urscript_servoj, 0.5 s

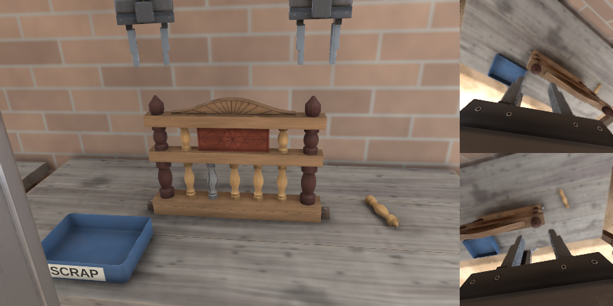R joints 98 29 -111 99 -72 4 151, 530 -225 370, 0 0 -100, 15 -99 0, 50. L joints 106 11 -123 105 -58 7 -153, 489 112 370, 0 0 -100, 43 -90 0, 50. Torso joints 945. Camera -212 -256 495, 88 26 -41, 26 -96 -4
servoj([1.7045, 0.5012, -1.9366, 1.7246, -1.2562, 0.0707, 2.6371]) # right
rq_move(139) # right
servoj([1.8424, 0.2006, -2.1451, 1.8340, -1.0055, 0.1296, -2.6742]) # left
rq_move(138) # left
set_torso([0.945])

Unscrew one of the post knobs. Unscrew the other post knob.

servoj([1.7076, 0.5012, -1.9373, 1.7204, -1.2569, 0.0755, 2.6331]) # right
servoj([1.8435, 0.1986, -2.1456, 1.8285, -1.0052, 0.1346, -2.6770]) # left
set_torso([0.918])
